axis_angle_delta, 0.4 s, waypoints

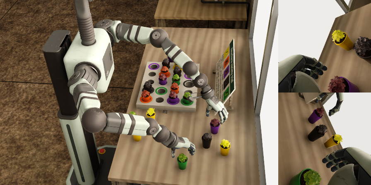R 503 -317 97, 0 0 -100, 87 50 0, 65, tips 13 0 104, 18 78 106, 3 78 105, -11 79 102. L 640 -89 98, 0 0 -100, -86 50 0, 65, tips 12 0 104, 18 -78 106, 4 -78 105, -11 -79 102. Base. Camera 598 -1388 1370, -18 74 -65, 98 17 -8

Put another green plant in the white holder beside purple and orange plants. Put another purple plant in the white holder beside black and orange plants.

right position: 0.2 0.1 -4.6; rotation: -0.62 -0.78 -0.09 0.4; gripper: 6.6; thumb: 0.0 0.0 0.0; index: 0.0 0.0 0.0; middle: 0.0 0.0 0.0; ring: 0.0 0.0 0.0
left position: 0.1 0.1 -4.7; rotation: -0.57 -0.82 0.04 0.4; thumb: 0.0 0.0 0.0; index: 0.0 0.0 0.0; middle: 0.0 0.0 0.0; ring: 0.0 0.0 0.0
